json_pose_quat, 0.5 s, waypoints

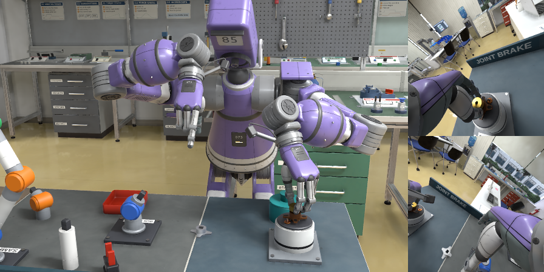R 530 -80 251, 0 0 -100, 100 0 0, 72, tips 15 -12 123, 15 105 124, 6 44 75, -10 40 66. L 591 165 109, 0 -1 -100, -86 -52 0, 19, tips 14 -29 124, 24 -64 125, 6 -64 125, -10 -42 57. Base. Camera 1545 90 558, -95 -14 -29, -14 99 -1
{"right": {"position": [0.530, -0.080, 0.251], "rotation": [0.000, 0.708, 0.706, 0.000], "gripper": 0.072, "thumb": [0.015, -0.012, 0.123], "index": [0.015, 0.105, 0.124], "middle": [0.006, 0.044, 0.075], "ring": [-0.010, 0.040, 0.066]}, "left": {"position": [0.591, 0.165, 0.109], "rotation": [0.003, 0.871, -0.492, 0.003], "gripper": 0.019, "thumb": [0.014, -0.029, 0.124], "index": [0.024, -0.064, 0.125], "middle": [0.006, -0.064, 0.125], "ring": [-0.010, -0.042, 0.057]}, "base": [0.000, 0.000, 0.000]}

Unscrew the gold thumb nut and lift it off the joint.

{"right": {"index": [0.015, 0.106, 0.124], "ring": [-0.010, 0.041, 0.066]}, "left": {"position": [0.593, 0.166, 0.109], "rotation": [0.001, 1.000, 0.013, -0.001], "gripper": 0.005, "thumb": [0.018, -0.055, 0.115], "index": [0.022, -0.052, 0.121], "middle": [0.006, -0.053, 0.120], "ring": [-0.010, -0.043, 0.056]}}
